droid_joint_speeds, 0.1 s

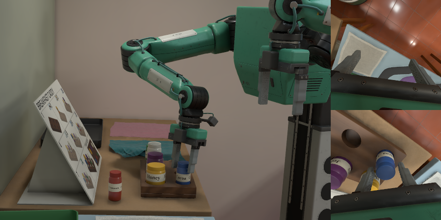R joints 78 8 -105 105 65 -76 81, 448 83 86, 14 6 -99, -36 93 0, 55. L joints 130 86 -116 111 97 -102 25, 448 515 356, 0 0 -100, 0 100 0, 110. Torso joints 706. Base. Camera 1140 1409 547, -42 -89 -19, -91 42 4

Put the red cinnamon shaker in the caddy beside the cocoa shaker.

[0.21, 0.04, 0.31, -0.05, 0.57, -0.27, -0.26, 0.49, 0.00, 0.00, 0.00, 0.00, 0.00, 0.00, 0.00, 0.00, -0.001, 0.000, 0.000, 0.00]
